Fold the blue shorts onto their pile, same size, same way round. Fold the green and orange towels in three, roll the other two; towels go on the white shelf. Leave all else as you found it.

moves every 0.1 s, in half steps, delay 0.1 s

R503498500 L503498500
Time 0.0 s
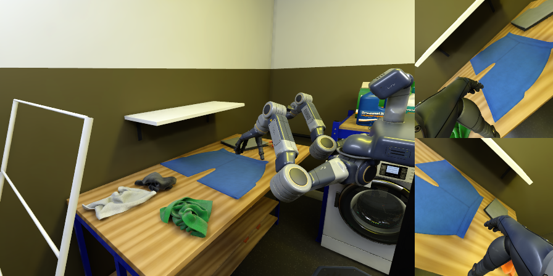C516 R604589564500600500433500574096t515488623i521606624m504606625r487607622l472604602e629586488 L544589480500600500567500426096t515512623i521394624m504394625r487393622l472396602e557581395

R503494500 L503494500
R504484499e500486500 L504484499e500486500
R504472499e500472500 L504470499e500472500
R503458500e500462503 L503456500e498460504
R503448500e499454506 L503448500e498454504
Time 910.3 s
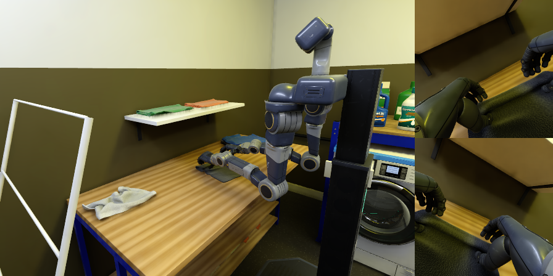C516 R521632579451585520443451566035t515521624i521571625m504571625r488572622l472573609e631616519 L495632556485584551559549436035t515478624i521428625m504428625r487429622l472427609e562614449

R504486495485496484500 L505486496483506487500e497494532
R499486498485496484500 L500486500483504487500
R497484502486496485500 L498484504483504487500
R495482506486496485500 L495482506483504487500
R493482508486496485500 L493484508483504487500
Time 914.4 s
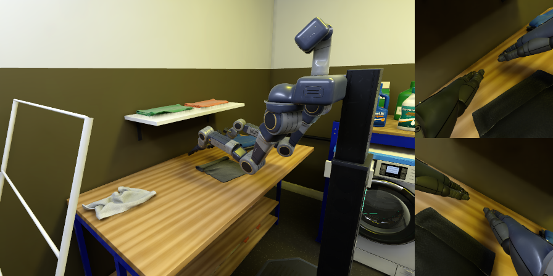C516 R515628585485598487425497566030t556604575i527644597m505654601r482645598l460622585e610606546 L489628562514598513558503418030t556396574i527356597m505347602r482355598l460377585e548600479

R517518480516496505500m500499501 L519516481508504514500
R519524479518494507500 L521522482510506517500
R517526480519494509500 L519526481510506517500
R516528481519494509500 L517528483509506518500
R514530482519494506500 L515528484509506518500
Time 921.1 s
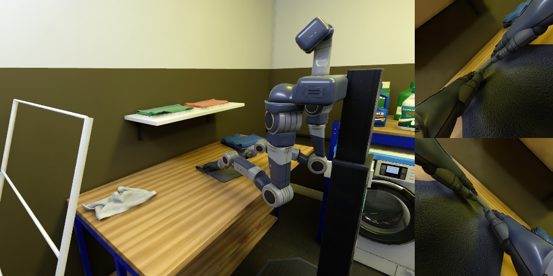C516 R536645563480597514420476554029t556604575i527644597m505653602r482645598l460622585e638615509 L509645539488597522545525414030t556396574i527356597m505347602r482355598l460377585e564616438

R508494491 L507498490
R507498492 L507496492
R504500495
L503498498
R502498499 L500500497
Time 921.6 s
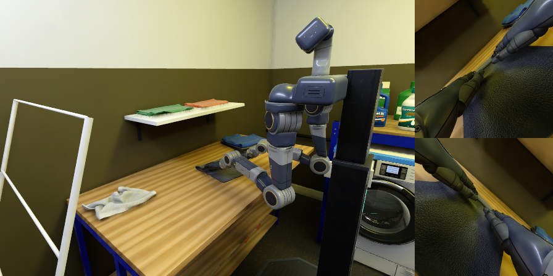C516 R538645561480597514420476554029t556604575i527644597m505653602r482645598l460622585e639615508 L511644538488597522545525414030t556396574i527356597m505347602r482355598l460377585e564616436

hold
R502498499
hold
R502496499 L503496498
R506488495 L506488495
R513478490500502500500 L510480490500498500500
R516468485499504498500 L514468482497496500500
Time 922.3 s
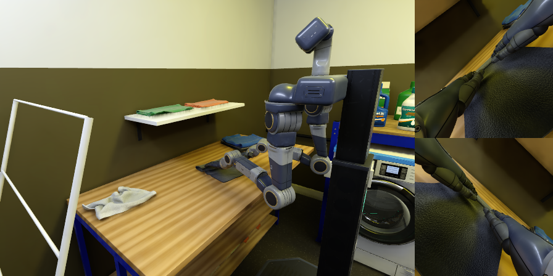C516 R539642561480597514420476555029t556604575i527644597m505653602r482645598l460622585e639615507 L511642537488597522546525415030t556396574i527356597m505347602r482355598l460377585e564616435

R521460482 L518460477497496500500
R526456478499504498500 L521456475499496498500
R529456476499504498500 L524456472499496498500
R530456473499504498500 L526458468497496500500
R531458472498504497500 L525460467497496500500
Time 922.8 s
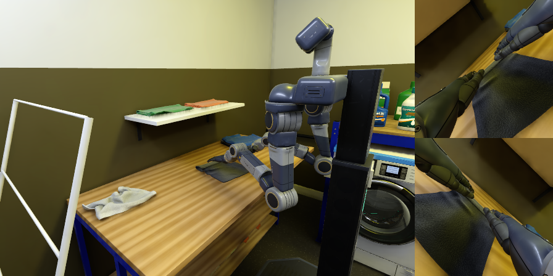C516 R546630555482597513422478558029t556604575i527644597m505653602r482645598l460622585e643614503 L517631529488597520549523416030t556396574i527356597m505347602r482355598l460377585e565616431

R533462471498504497500 L527464465498496497500
R534466472498504497500 L525466464496496498500
R534468472498504497500e512492479 L527468463496498498500
R535470469498502497500 L526470461496498498500
R536472468496502495500 L528472457496498498500
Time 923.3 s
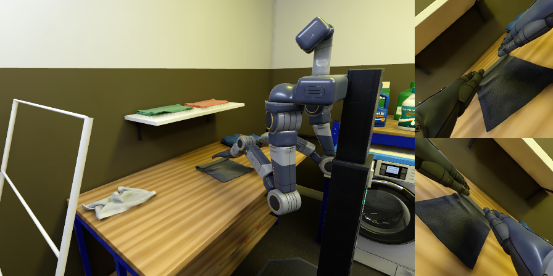C516 R556621547485598512423481561029t556604575i527644597m505653602r482645598l460622585e647612497 L524622519489598516552520417030t556396574i527356597m505347602r482355598l460377585e565615424

R538474467496502495500 L529474456495498496500
R536476468498502497500 L526478458495498496500
R534482472498502497500 L525482459496498498500
R529486476498502497500 L522486466496498498500
R521490482498502497500 L517490475e493496483
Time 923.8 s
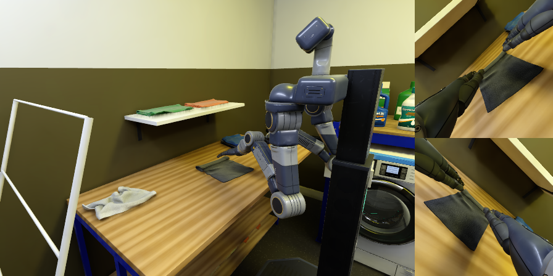C516 R565615539488599510424485563029t556604575i527644597m505653602r482645598l460622585e652609492 L531616507491599513555515418030t556396574i527356597m505347602r482355598l460377585e566613417

R510496490 L508494487
R503498498
hold
hold
R502500499
hold
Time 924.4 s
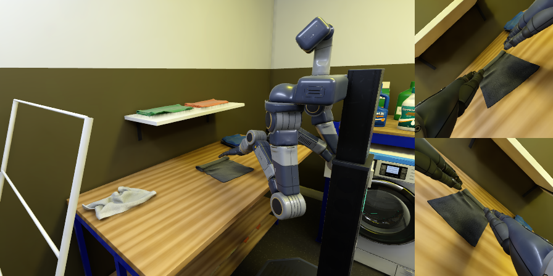C516 R566615537490599509424486564029t556604575i527644597m505653602r482645598l460622585e653609492 L532615506492599512555515418030t556396574i527356597m505347602r482355598l460377585e565613416

Rt503498501i500498502
Rt519481511i498490510m500494506r500498502
Rt521453529i496480518m499481515r502489510l502497504
Rt499425543i496473520m499467519r504477518l506492510
Rt456412538i497475516m500466515r504470519l510485515
Rt442432519i498482509m500477508r503480511l509485513
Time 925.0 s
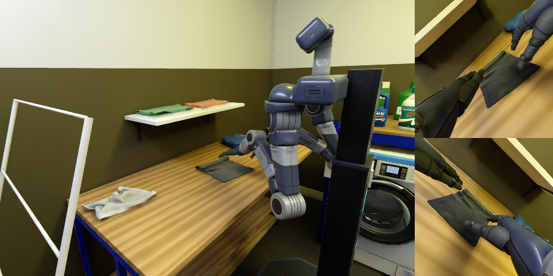C516 R566615537490599509424486564074t560528621i522615620m504620622r486621616l466614595e653609492 L532615506492599512555515418030t556396574i527356597m505347602r482355598l460377585e565613416

Rt460460503m500487503r501486506l505491507
Rt485483497r501493502l502496503
Rt492494498
Rt494498499l501500500
hold
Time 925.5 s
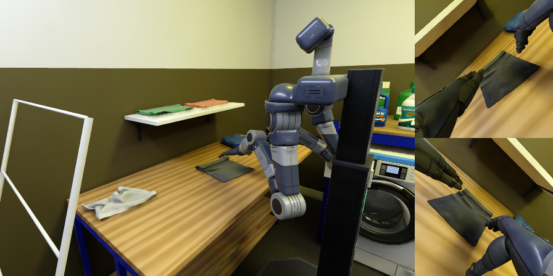C516 R566615537490599509424486564096t516488623i521606624m504607625r488607621l472604602e653609492 L532615506492599512555515418030t556396574i527356597m505347602r482355598l460377585e565613416

Lt508506504i499504505m500502502
Lt522530519i497514514m500512511r501504505l500501501
Lt515559537i496523520m499523518r502513512l502502504
Lt483582544i496529519m499536518r504529520l507509511
Lt445584531i497520512m500534512r504525516l510516515
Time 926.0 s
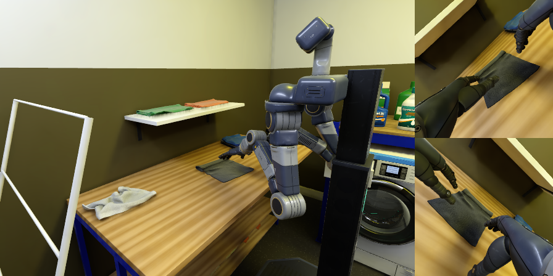C516 R566615537490599509424486564096t515488623i521606624m504607625r488607621l472604603e653609492 L532615506492599512555515418063t571454612i523380617m504372620r485371611l463380590e565613416

Lt448553513i498514507r503517509l508512510
Lt470530499r501512504l504506505
Lt488512497l502503502
Lt493506498r500504501
hold
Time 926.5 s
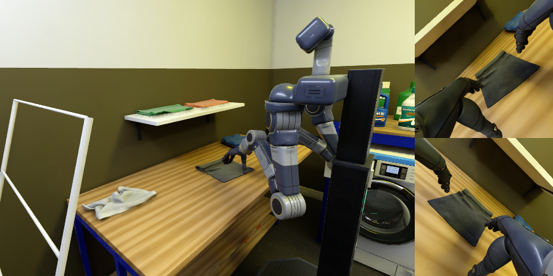C516 R566615537490599509424486564096t515488623i521606624m504607625r488607621l472604603e653609492 L532615506492599512555515418096t518512623i521394624m504393625r487393621l472395602e565613416

B502500500
B510500500
B523501500
B533501500
B534501500
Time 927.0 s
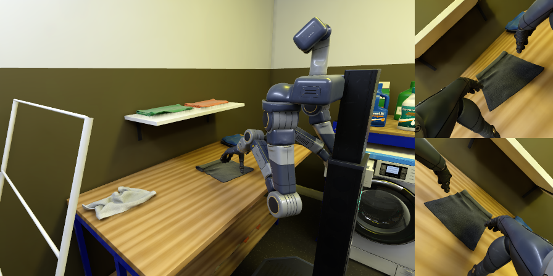C516 R560614542489599509424486564096t515488623i521606624m504607625r488607621l472604603e646609498 L526615511491599512555515418096t515512623i521394624m504393625r487393621l472395602e558613421

B524501500
hold
hold
hold
hold
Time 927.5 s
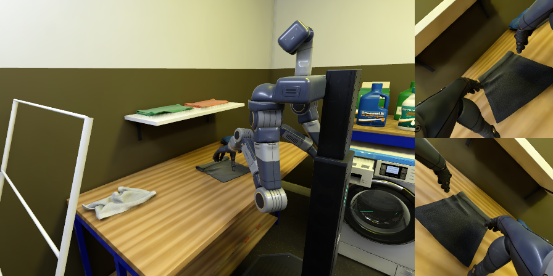C516 R556614546489599509424486564096t515488623i521606624m504607625r488607621l472604603e642609501 L521615514491599513554515417096t515512623i521394624m504393625r487393621l472395602e553613424

hold
hold
hold
hold
hold
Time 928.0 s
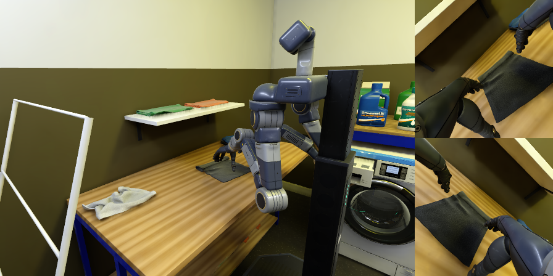C516 R555615547490599509424486564096t515488623i521606624m504607625r488607621l472604603e641609501 L520615515492599512555515418096t515512623i521394624m504393625r487393621l472395602e553613425

hold
hold
hold
hold
hold
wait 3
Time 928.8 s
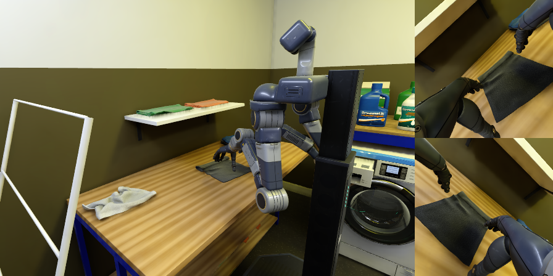C516 R555615547490599509424486564096t515488623i521606624m504607625r488607621l472604603e641609501 L520615515492599512555515418096t515512623i521394624m504393625r487393621l472395602e553613425

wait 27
R502502499t500506501i500495501m500497500r500497500l500498501 L500502500t500498501i500505501m500503500r500503500l500502501
R500506500498500501500t500516502i500486501m500489500r500489500l500492504 L501506502500500497500t500490501i500514501m500511500r500511500l500508505
R499512498496502501500t500516501i500486501m500488500r500488500l500490505 L501510502t500489501i500515501m500512500r500512500l500508505
R499514498496502501500t500513500i500489500m500489500r500488500l500489504 L501514502499500496500t500487500i500512500m500512500r500512500
R500516497496500501500t500511500i500489500m500488500r500488500l500488502 L502516503499500496500t500488500i500512500m500512500r500512500l501508503
R500516497496500501500t500513500i500489500m500488500r500488500l500489501 L502516503501500494500t500488500i500511500m500512500r500512500l500512502
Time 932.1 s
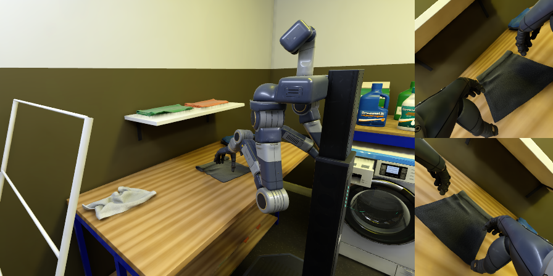C516 R554618546489599506425488565069t515507624i521588626m504592625r488592621l472589609e642608499 L520618516495599512555513417072t515497624i521412626m504408625r487408622l472405607e554613424

R499516498496502501500t500507500i500489500m500488500r500488500l500496500 L502516503501502494500t500487500i500510500m500512500r500512500l500513501
R498518497496502501500t500504500i500495500m500490500r500495500l500496500 L501516502499500496500t500490500i500505500m500507500r500505500l500510500
R499518498496502501500t500502500i500497500m500495500r500495500l500496500 L501516502499500496500t500497500i500503500m500505500r500505500l500504500
R500516497496502501500t500498500m500499500r500496500 L502516503501500494500t500498500m500504500r500504500l500502500
R500516497494502502500t500506499i500495499m500498499 L501518504501500494500t500496499i500504499m500502499
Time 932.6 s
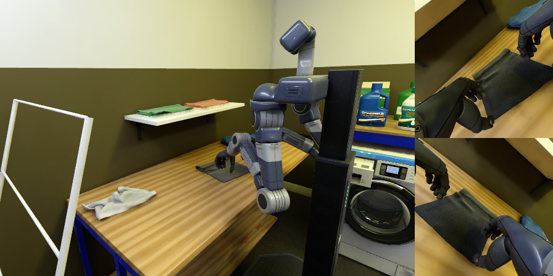C516 R554623546489599502426491566045t515516625i521576626m504577626r488578621l472578609e643607497 L521623517500599512555510417046t515484624i521424626m504423625r487422622l473421609e554613423

R499518498t500502500i500499500m500498500 L501516504t500498500i500501500m500501500
R499518498496500501500t500509499i500496500m500497500 L502516503500502497500t500492499i500504499m500503499
R499516496496502501500t500499500i500502500m500499500 L502516503501502494500t500501500i500498500m500501500
R500516497496502501500 L502516503501500494500
R499516498496500501500m500501500 L502516503501500494500
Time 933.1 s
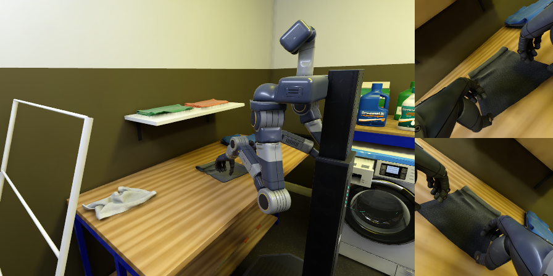C516 R553627545488599497427493568038t515521624i521574625m504575625r488576622l472578609e644606495 L521628518504599512555508417038t515479624i521426625m504426625r488424622l473422609e555612423

R499516498496500501500 L502516503499500496500
R499514498497502502500 L500514503499500496500
R499512498497502502500 L501510502
R500510497 L501506502500500497500
L503504500
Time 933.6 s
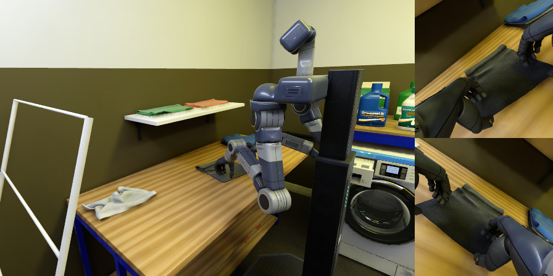C516 R552632545487599494428495569042t515518624i521576625m504575625r488576622l472578609e644605494 L521632519508599512555505417042t515482624i521424625m504425625r488424622l473422609e555612423

hold
hold
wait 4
R501500502
hold
hold
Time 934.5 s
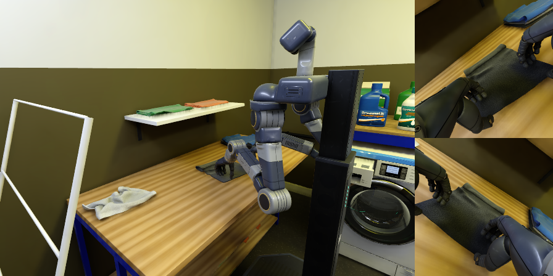C516 R552632545487599494428495569042t515518624i521576625m504575625r488576622l472578609e644605494 L521632519509599512555505417042t515482624i521424625m504425625r488424622l473422609e555612423

hold
R502500499 L500502500
R502504499 L500504500
R502508499 L502506499
R500510500 L502510499
R500512500497500500500 L502512499
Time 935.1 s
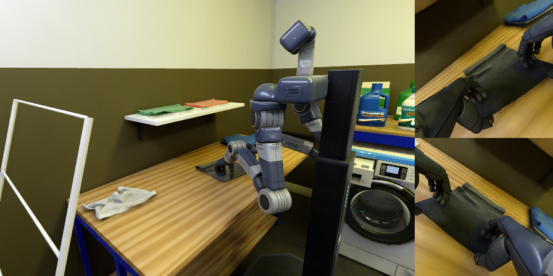C516 R552634545487599494428495569042t515518624i521576625m504575625r488576622l472578609e645605494 L521634519509599512555505417042t515482624i521424625m504425625r488424622l473422609e555612422

R500512500 L500512500
R502512499500500500500 L500512500
R502510499 L502510499
R502508499 L502508499
R502506499 L502506499
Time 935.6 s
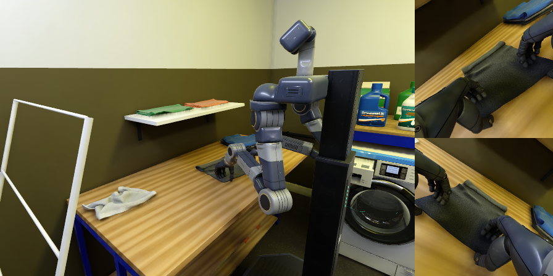C516 R552636545487599493428495569042t515518624i521576625m504575625r488575621l472578609e645605494 L521636519509599512555505417042t515482624i521424625m504425625r488424622l473422609e555612421

L502506499m499499501
R502504499499500498500
Rr499501500
hold
Rt500504500i500496500m500497500r500496500l500496500 Lt500497500i500503500m500503501r500504500l500504500
Rm500496500 Lt500496501i500504501m500504501r500505500l500505500
Rt500504500i500496500r500495500l500496500 Li500504500m500504500r500505500l500505500
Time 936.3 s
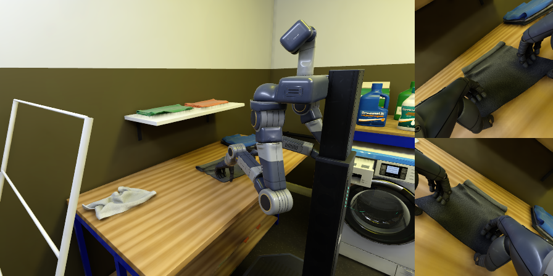C516 R552637545487599493428495569039t515520624i521573625m504574625r488574621l472575609e645605494 L521636519508599513555506417039t515480624i521426625m504426625r487426622l473425609e555612420

R502504499t500504500i500496500m500496500r500495500l500495500 L502506499496500498500t500496500i500505500m500505500r500505500l500505500
Ri500496500m500496501r500495500l500495500 Lt500495500i500506500m500505500r500505500l500505500
Rt500503500i500496500r500495500l500495500 Lt500495499r500505500l500505500
Rt500503500i500496500m500496500r500495500l500495500 L502506496t500495500i500505500m500504501r500505500l500505500
Rt500504500i500496500m500495500r500495500l501494500 Lt500496500i500506500m500504501r500505500l500505500
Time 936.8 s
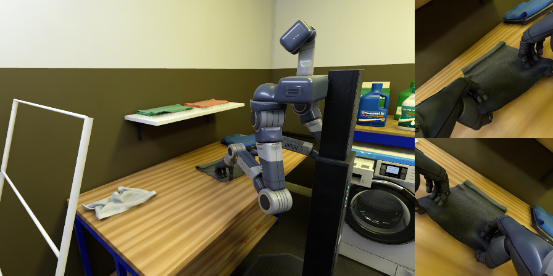C516 R552636545487599493428495569028t516525624i521567625m504569625r488567622l472568609e645605494 L521636520509599512555505417026t516474624i521433626m504432625r487434622l472433609e555612421

Ri500495500r500495500l501494500 Lt499496500i500506499m500504500r500505500l500505500
Rt499504500i500495500m500496501r500495500l500494500 Lt499496500i500506500m500505500r500505500l500505500
Rt499504500i500495500m500496501r500495500l500494500 Lt500496500i500505500r500505500l500505500
Rt500504500i500495500m500496500r500495500l500494500 Lt500495500i500505500m500504501r500505500l500505500
Rt500504500i500495500m500495500r500495500l500494500 Lt500495500i500506500m500504501r500505500l500505500
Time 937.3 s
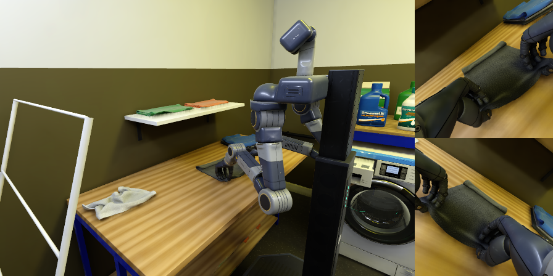C516 R552636545487599493428495569015t515531624i521560625m504562625r488560622l472558610e645605494 L521636519509599512555505417013t515468624i521442626m504438625r487441622l472441609e555612421

Rt500504500i500495500m500496500r500494500l500494500 Lt500495500i500506500m500504501r500506500l500505500
Rt500505500i500494500m500496501r500494500l500494500 Lt500495500i500506500m500504501r500506500l500506500
Rt500505500i500494500m500496501r500494500 Lt500494499i500507498m500505500r500506500l501506500
Rt500506500i500493499m500496500r500494499 Lt500494499i500507498m500501500r500506499
Rt499506500i500493498m500495500r500494499 Lt501486495i499508497m500503498
